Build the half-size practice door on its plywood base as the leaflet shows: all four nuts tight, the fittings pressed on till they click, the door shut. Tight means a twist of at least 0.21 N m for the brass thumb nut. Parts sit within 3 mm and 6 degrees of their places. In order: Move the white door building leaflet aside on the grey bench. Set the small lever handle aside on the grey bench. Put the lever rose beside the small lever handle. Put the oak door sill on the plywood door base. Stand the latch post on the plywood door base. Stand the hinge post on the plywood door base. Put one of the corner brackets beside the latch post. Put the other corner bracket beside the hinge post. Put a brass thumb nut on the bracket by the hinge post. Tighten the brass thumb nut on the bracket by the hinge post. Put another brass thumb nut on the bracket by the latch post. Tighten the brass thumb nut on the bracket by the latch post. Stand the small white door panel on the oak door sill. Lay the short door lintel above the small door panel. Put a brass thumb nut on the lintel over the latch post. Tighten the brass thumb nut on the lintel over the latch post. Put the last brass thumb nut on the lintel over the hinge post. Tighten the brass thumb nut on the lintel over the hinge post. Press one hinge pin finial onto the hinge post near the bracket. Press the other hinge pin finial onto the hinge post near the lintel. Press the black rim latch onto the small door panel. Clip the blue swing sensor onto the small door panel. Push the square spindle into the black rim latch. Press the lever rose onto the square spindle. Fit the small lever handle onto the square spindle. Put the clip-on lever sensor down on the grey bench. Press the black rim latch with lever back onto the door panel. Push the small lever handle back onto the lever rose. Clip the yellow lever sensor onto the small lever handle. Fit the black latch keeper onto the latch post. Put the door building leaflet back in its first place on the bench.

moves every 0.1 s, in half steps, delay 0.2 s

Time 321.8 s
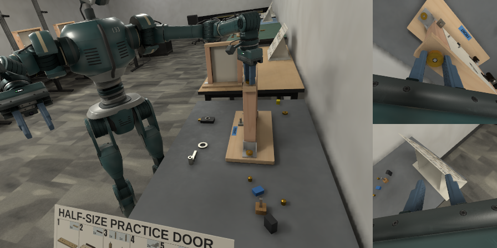C529 R406553363552557437423500436038e304533414 L552576461501600501486499599030e525533529

L498500502500584500500
L500500502500564500500
L502500502502536500500
hold
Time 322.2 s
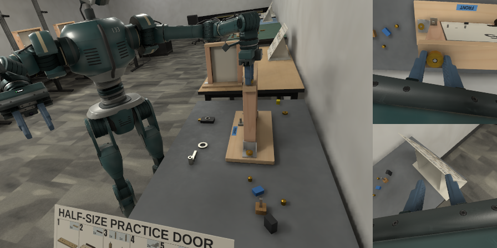C529 R405553363552557437423500436038e304533414 L552576461501600500550499586029e525533530

hold
L500500502500520500500
L500500502500536500500
L500500502500528500500e502490502
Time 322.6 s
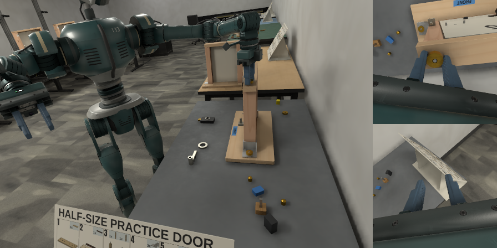C529 R405553363552557437423500436038e304533414 L552576461501600500560499580029e525533530

hold
hold
hold
L502500502500522500500
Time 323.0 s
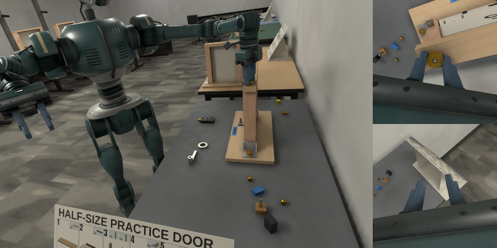C529 R405553363552557437423500436038e304533414 L552576461501600500571499570029e525532530

L502500502500538500500
L502500502500528500500
hold
hold
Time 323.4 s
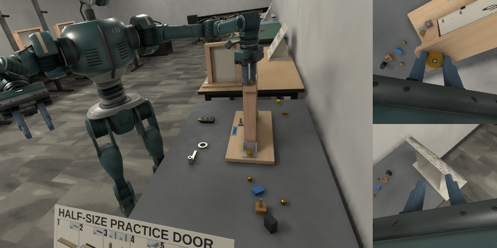C529 R405553363552557437423500436038e304533414 L552576461501600500582500558029e525532530

L502500502500502500515
L502500502500502500510
hold
hold
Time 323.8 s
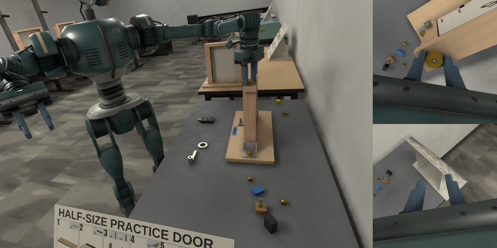C529 R405553363552557437423500436038e304533414 L552576461501600500583500556039e525532530

L498496498
L498482500
L498462500
L496440504
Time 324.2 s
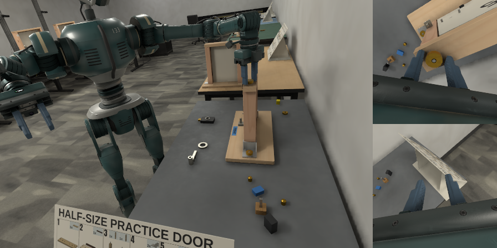C529 R405553363552557437423500436038e304533414 L552576461501600500583500556039e525532530

L486428510
L460434529
L435446549
L429460557
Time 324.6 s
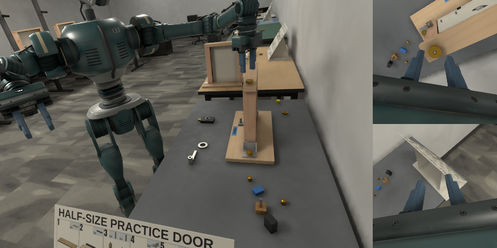C529 R405553363552557437423500436038e304533414 L550563463501600499583500556039e525528531

L433472551
L447482537
L464490525
L482496514
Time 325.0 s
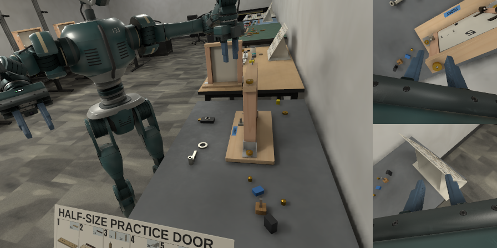C529 R405553363552557437423500436038e304533414 L535555474501600499583499556039e526526542

hold
hold
L500500500502500500500
hold
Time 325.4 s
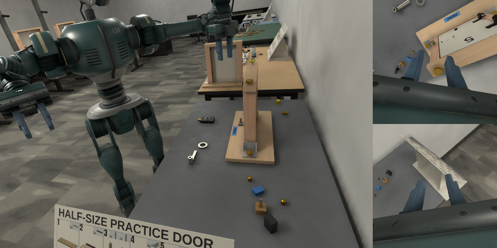C529 R405553363552557437423500436038e304533414 L532554476501600499583500556039e525526546

hold
R500502500 L500502500
R500510500e500510500 L500510498e500504502
R500526500e500526500 L500526500e500520502
R500542500e500538500 L500540500e500536502
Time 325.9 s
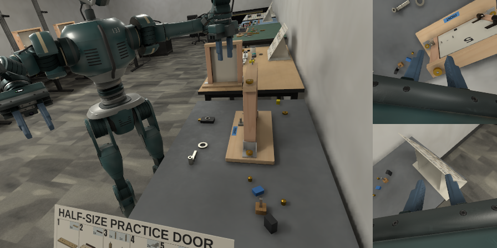C529 R405553363552557437423500436038e304533414 L532554476501600500583499556039e526526545

R500548500e500544500 L500548500e500544502
R500544500e500546500 L500544500e500546500
R500532500e500540500 L500534500e500540498
R500516500 L500518500
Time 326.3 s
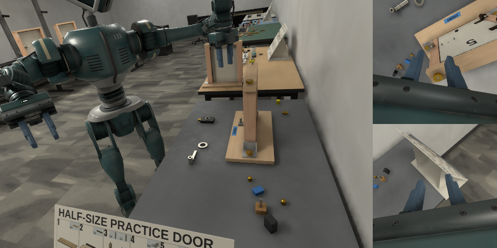C529 R405561363552557437423500436038e304540414 L532562476501600500583499556039e525533546

hold
L500500500
hold
hold
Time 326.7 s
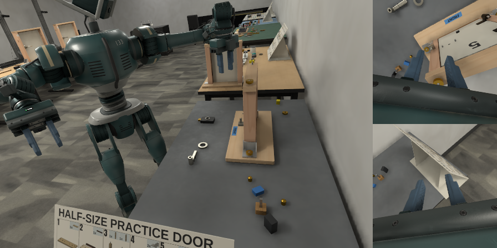C529 R405565363552557437423500436038e304545414 L532566476501600500583499556039e525538546

B499501499
B495505495
B488511489
B481517483
B475523477
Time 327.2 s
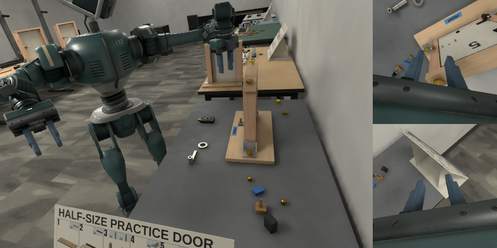C529 R405566364552558437422500437038e304545416 L532567476501600500583499555039e526538546

B469528471
B465532467
B463534465
B461536463
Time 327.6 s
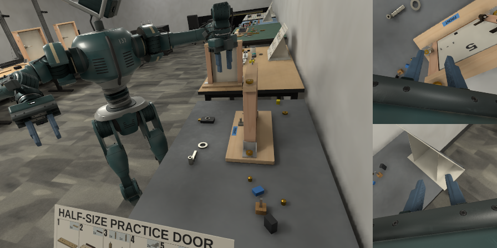C529 R397566377547557433418500442038e300545436 L531567481501600500587499550039e530538551

B460537463
B461536463
B464534465
B468531469
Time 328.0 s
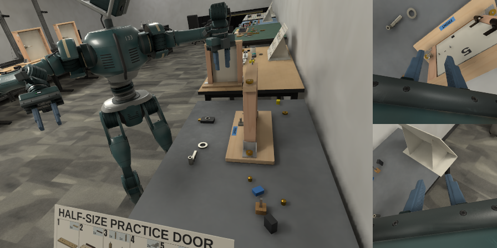C529 R385566400540557428413500451038e295545469 L530567488501600500592499540039e536538558

B472526473
B477521478
B483515484
B490509491
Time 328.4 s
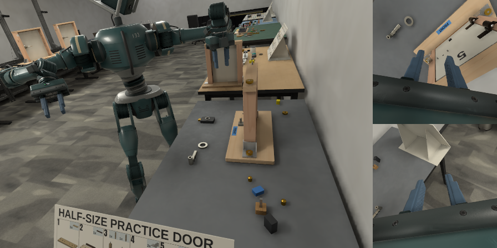C529 R378565421533557425408500460038e294545498 L530567495501600500595499531039e543538564

hold
hold
hold
hold
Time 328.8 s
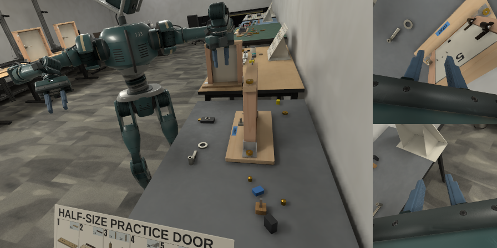C529 R375565428530557424407500463038e295545508 L531566498501600500596499528039e545538566

hold
L517500507499488498514
L536498516497476497500
L559496528495460497500
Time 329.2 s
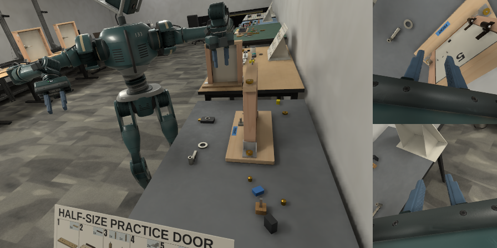C529 R375566428530557424407500463038e295545508 L530567497501600500596499528039e545538565

L576494538494448495500
L588494542494440495500
L594496543492436494500
L595496545490434495500
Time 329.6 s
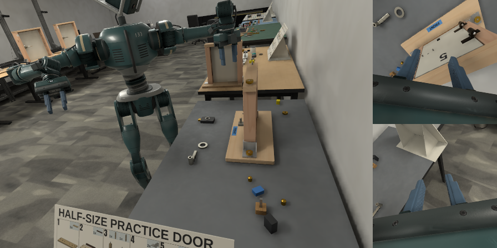C529 R375566428530557424407500463038e295545508 L542566503504600498585498553053e547538574

L595494546491434497500
L595494546489436497500
L595494545489436497500
L597494544487436498500
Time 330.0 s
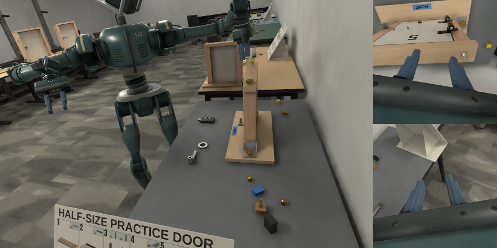C529 R375566428530557424407500463038e295545508 L562565513509599494550501587053e547538585

L595494545487436498500
L595496545487436498500
L592498543485436498500
L585504541483436499500
